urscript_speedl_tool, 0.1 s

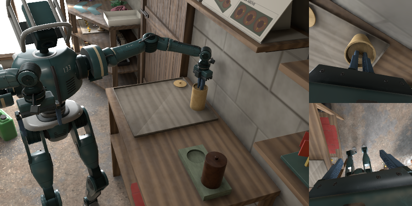R -364 667 767, 0 100 0, -84 0 -54, 110. L 299 875 1394, 1 100 1, 54 0 -84, 13. Base. Camera 1024, 2 58 81, 100 -4 0

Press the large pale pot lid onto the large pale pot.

speedl(in_tool([0.000, 0.000, 0.000, 0.00, 0.00, 0.00]), a=5) # right
rq_move(0) # right
speedl(in_tool([0.007, 0.005, 0.029, 0.06, 0.02, 0.00]), a=5) # left
rq_move(203) # left
set_base([0.000, 0.000, 0.00])
